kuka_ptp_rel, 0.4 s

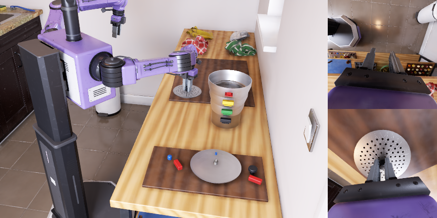R joints 90 24 73 66 71 89 1, 609 -150 29, 0 0 -100, 23 -97 0, 17. L joints 118 57 70 90 -34 -129 16, 519 363 233, -8 15 -98, 87 50 1, 40. Torso joints 733. Base. Camera -587 -1227 871, 59 62 -52, 73 -69 0

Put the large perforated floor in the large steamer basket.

R: PTP_REL {A1 1.43, A2 0.35, A3 0.04, A4 0.79, A5 0.21, A6 1.29, A7 -0.30}
R: GRIP(0.0)
L: PTP_REL {A1 0.04, A2 0.08, A3 0.00, A4 0.10, A5 0.00, A6 -0.01, A7 0.03}
